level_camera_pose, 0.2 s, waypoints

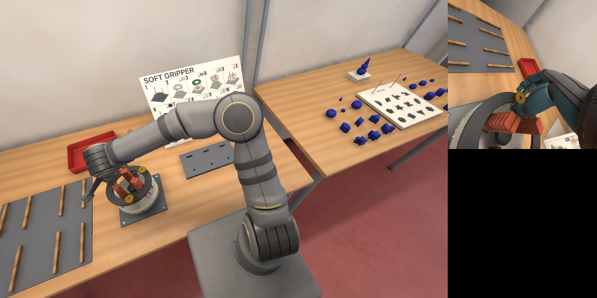R -361 535 270, 1 100 0, -85 1 52, 26, tips 13 20 104, 20 59 105, 5 58 105. Base. Camera 663, 0 80 59, 100 0 0
R410634317501600500415501552026t500500500i500500500m500500500 B500500500

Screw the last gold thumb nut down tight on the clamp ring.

R410633318500600500405500530026i501499500
